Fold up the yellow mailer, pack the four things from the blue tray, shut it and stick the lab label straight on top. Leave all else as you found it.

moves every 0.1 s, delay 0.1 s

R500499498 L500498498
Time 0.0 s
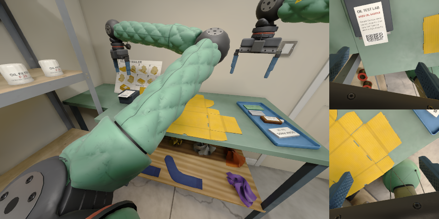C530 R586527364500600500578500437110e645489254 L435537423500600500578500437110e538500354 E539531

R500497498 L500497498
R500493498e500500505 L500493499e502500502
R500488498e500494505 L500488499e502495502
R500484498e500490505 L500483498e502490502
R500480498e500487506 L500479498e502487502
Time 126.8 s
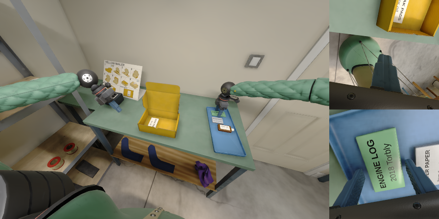C541 R603646403500600499484499401068e657538301 L436603363552584487582446480000e312554286 E517541

hold
hold
hold
hold
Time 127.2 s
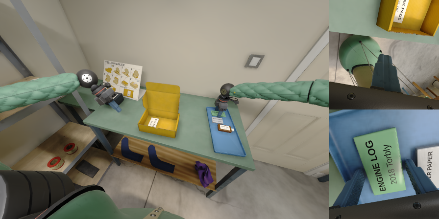C541 R603648403500600500484500401068e657539301 L436603363552584487582446480000e312554286 E517541

hold
hold
R501498499
hold
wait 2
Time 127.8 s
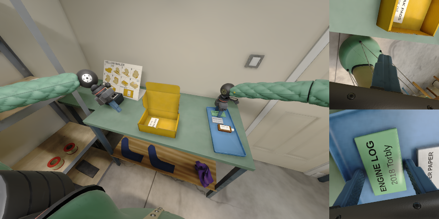C541 R603648404500600500484500401068e657539301 L436603363552584487582446480000e312554286 E517541

R501499498500500500495
hold
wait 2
R500498499500500500495
hold
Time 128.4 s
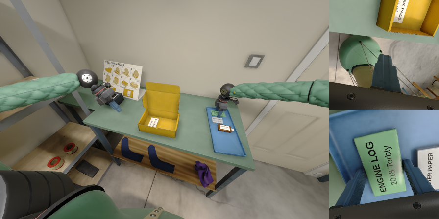C541 R603648403500600500484500401063e657539301 L436603363552584487582446480000e312554286 E517541

R501499499500500500495
R501499499
R498485496500498500500e497494502
R493460492500495500500e500481497
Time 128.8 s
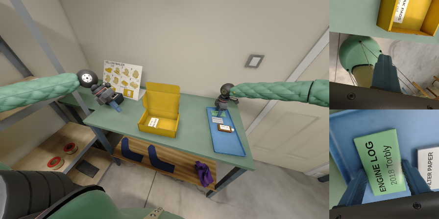C541 R603647403500600500484500401057e657539301 L436603363552584487582446480000e312554286 E517541

R481453482500487501505e502478494
R464468467500475501500e501485496
R454484458500469500500e499492499
R452489456500467500500e496495503
